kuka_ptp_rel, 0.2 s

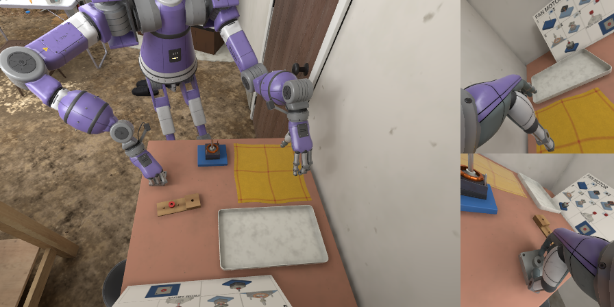R joints 104 62 -121 111 25 -31 69, 465 -228 810, 1 0 -100, 93 36 1, 18, tips 17 24 106, 17 70 108, 6 44 74, -10 40 66. L joints 70 12 -9 77 19 -85 -3, 659 200 961, 0 0 -100, -99 17 0, 96, tips 15 12 123, 21 -106 124, 4 -106 125, -13 -107 122. Torso joints 453. Base. Camera 960 -206 1564, -52 30 -80, 43 90 6

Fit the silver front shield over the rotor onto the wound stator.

R: GRIP(11.7)
R: SET_thumb({thumb_x 1.0, thumb_y 5.0, thumb_z 0.0})
R: SET_index({index_x 0.2, index_y -4.8, index_z -0.1})
